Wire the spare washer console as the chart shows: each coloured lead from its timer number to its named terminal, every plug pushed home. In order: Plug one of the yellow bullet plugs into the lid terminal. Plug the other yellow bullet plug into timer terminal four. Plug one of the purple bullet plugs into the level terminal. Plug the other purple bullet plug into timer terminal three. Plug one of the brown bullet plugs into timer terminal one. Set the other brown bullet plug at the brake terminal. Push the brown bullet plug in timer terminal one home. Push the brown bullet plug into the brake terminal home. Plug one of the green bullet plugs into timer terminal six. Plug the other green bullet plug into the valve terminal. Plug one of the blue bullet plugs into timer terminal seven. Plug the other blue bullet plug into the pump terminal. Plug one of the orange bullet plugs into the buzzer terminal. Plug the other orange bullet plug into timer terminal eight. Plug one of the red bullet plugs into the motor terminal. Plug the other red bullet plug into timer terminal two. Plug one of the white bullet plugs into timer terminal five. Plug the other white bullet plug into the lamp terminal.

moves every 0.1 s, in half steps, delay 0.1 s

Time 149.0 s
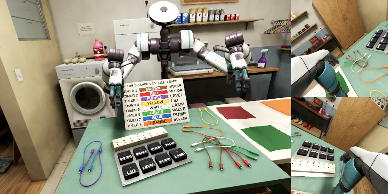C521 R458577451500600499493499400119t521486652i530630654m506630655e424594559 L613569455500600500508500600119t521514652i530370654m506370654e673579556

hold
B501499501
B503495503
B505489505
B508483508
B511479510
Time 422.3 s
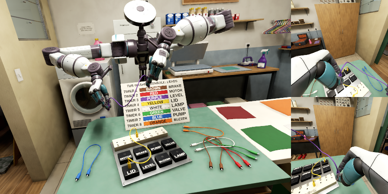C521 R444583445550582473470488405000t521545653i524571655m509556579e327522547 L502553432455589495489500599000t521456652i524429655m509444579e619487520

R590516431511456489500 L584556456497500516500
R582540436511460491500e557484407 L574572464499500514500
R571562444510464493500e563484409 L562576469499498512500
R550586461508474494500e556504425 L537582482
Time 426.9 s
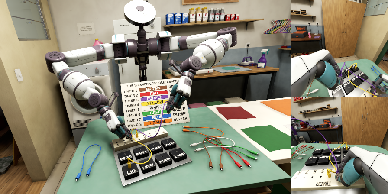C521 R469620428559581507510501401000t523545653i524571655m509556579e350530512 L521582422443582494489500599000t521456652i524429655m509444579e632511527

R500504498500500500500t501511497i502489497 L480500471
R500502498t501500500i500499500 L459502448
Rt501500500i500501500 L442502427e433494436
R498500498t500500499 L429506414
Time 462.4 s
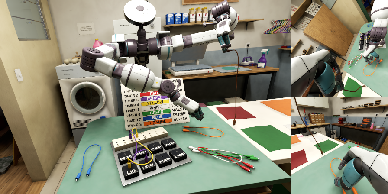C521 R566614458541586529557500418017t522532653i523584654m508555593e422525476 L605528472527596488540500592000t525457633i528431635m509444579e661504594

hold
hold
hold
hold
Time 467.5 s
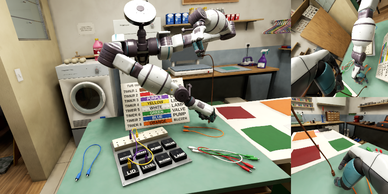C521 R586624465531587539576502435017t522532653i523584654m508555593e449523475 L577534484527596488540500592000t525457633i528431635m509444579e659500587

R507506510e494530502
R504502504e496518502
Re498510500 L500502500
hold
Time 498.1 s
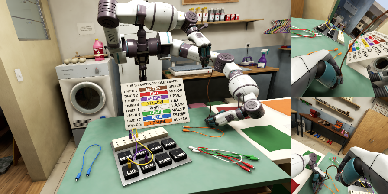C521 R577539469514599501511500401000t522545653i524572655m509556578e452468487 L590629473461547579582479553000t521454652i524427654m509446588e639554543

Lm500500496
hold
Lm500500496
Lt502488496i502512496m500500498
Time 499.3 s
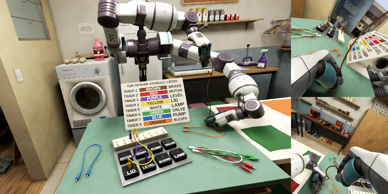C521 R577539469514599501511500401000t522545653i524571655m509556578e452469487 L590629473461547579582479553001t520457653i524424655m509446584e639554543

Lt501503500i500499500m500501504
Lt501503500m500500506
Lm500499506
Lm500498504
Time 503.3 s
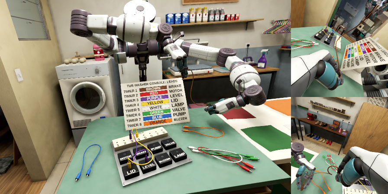C521 R544550457528596503511500401000t522544652i524571655m509556578e411480484 L587607472459549577580479555000t521456653i524430654m509445579e644544548

R394538460503502488500e382548528 L440426459488476497500
R394540460503500488500e382548536 L430438452486474495500
R396542462503500488500e388554540 L423454450486472495500
R398536460501500488500e393552548 L419458444484468495500e504476502
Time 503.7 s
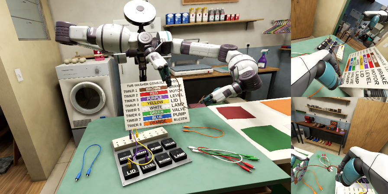C521 R522558449536593504511501401000t522544653i524571655m509556578e386491490 L574592463450556567571481568000t521456653i524430654m509445579e647538550

R398542462501500488500e401552551 L415472443484466493500e500478496
R398544462501500488500e407548555 L413476443484466491500e497480490
R398550462503502488500e415548558 L411484443484466491500e493482482
R398546462501502488500e423542560 L411484441483466489500e489474475
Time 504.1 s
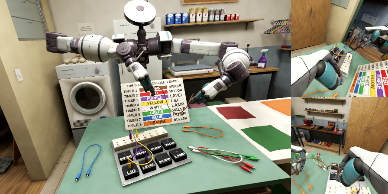C521 R500567441544590505511500401000t522544653i524571655m509556578e364502501 L556585450441565548552485584000t521456653i524430654m509445579e647533549

R400548463501500488500e431538558 L409488441485466487500t504481493m500499500e482464463
R402552463501500488500e441536555 L409494443487466487500e475454453
R406552465501500488500e451532549 L411496443487468487500e465442444
R412554467501502488500e460528544 L413496445487470487500
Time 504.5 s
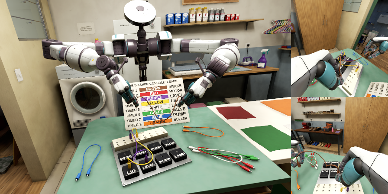C521 R479577433552585506511500401000t522544653i524571655m509556578e349510513 L536583437438574526529490595000t521456652i524429654m509444579e643526540

R418558470501502490500 L417496447489470487500
R421562472502500492500 L419500450491470485500
R429568474500500492500 L421498450491472485500
R439586477500500492500e491526510 L423498450493472486500
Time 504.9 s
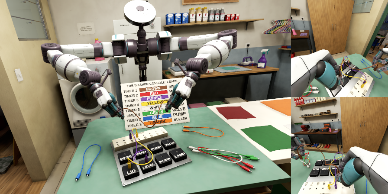C521 R461590426558581506510500401000t522544653i524571655m509556578e342516521 L519583425442581508507495600000t521456652i524429654m509444579e632513527

R455590484500502494500e500526500 L436500457495476488500
R479578489e506526492 L456500470494484492500
R496562498 L477500483496490494500
R502546502 L492504494
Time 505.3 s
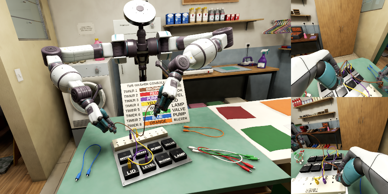C521 R451607422562579506510500401000t522544653i524571655m509556578e342521522 L505582416449586496491499600000t521456652i524429654m509444579e619511515

R502526502
R500514500 L500500500498500500500
R498508500
hold
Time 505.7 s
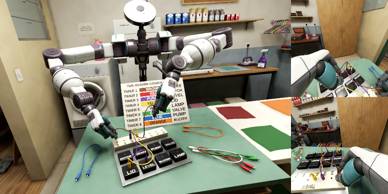C521 R451614422561579506510500400000t522544653i524571655m509556578e343525520 L504582415450586494489500599000t521456652i524429654m509444579e618511514

hold
hold
hold
R502504498502500496500
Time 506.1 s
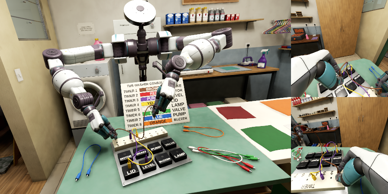C521 R451615422561579506510500400000t522544653i524571655m509556578e343525520 L504583415450586494489500599000t521456652i524429654m509444579e618511514

R504510496502500492500e504506494
R502512496e502516498 L500500500
R500512500e498518504
R500508500
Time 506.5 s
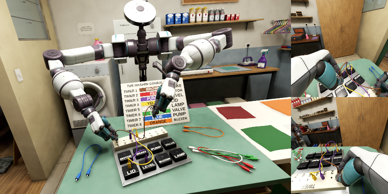C521 R452617422564577507510501400000t522544653i524571655m509556578e344527520 L504583415450586494489500599000t521456652i524429654m509444579e618512514

R500514502
R500508500
hold
hold
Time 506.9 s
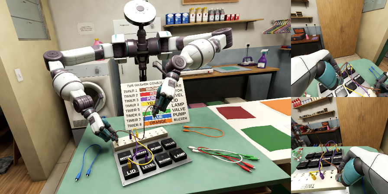C521 R452618422564577507510500400000t522544653i524571654m509556578e344528520 L504582415450586494489500599000t521456652i524429654m509444579e618511514

hold
Rt503523492i504477491
Rt504526490i505475489
Ri505474489
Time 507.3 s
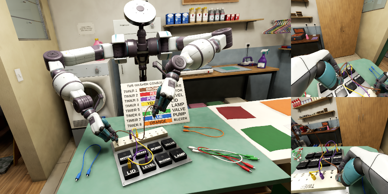C521 R452618422564577507510500400000t522544653i524571654m509556578e344529520 L504583415450586494489500599000t521456652i524429654m509444579e618511514

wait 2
R500508502
R500510502
R500514500
R498516500502500500500
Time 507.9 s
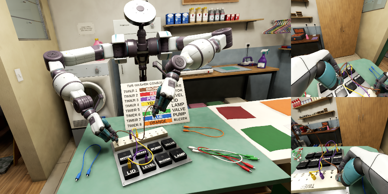C521 R452618422564576506510500400000t522545653i524571654m509556578e344529520 L504582415450586494489500599000t521456652i524429654m509444579e618511514

R498518502
R500520502
R500522502
R500524502
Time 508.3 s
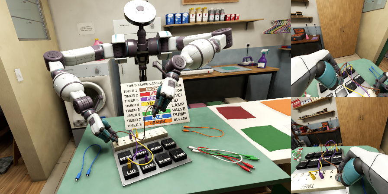C521 R452620422565576507510500400000t523545653i524571654m509556578e344529519 L504582415450586494489500599000t521456652i524429654m509444579e618511514

R500518502
hold
hold
R498510504t501519493i503480492 L486500493
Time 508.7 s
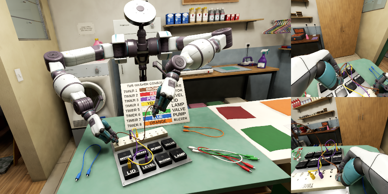C521 R452620421565576506509500400000t523545653i524571654m509556578e344530519 L504582415450586494489500599000t521456652i524429654m509444579e618511514

R498502504500500500500t500507498i501493498 L471502488
Rt500499500i501500500 L445508481e458502468
R498502502i501500500 L427516474e440508457
R496498502t501499500i500500499 L425544476e438528457
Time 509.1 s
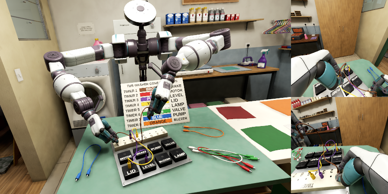C521 R452620422565576506509500400001t522544653i525573655m509556578e344530520 L496584412450586495489500599000t521456652i524429654m509444579e613512510

R496494502t500499500i499500499 L441576481500502500500e446550463
R494482502t500497500i499501499 L465598488e461564476
R490464499t500493500i499505499m500498503 L484600493e477568487
R480442499t499492500i499508500m500499505 L496588500e486560495
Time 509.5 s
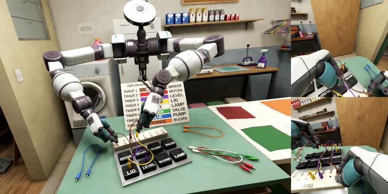C521 R450617422565576506509500400003t523542653i524575654m509556578e343529521 L485600408450587496490499600000t521456652i524429654m509444579e601521502

R472426498i499506501m500499510 L500572502e492550500
R464402496 L500546500e496534502
R456398496500500502500m500500504 L500538502e496526500
R451394489500500508500m499500503 L500524500t505481494i503517494
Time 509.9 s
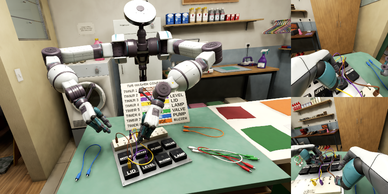C521 R443600421564576506509500400013t522535653i523582655m509554588e338523527 L485614409450586495490500600000t521456652i524429654m509444579e599531501

R451402481499498512500m499499504 L500510500
R455458472499496520500m500500503e502476498
R464518466498496528500m500501503 L502504500
R481542475499498520500
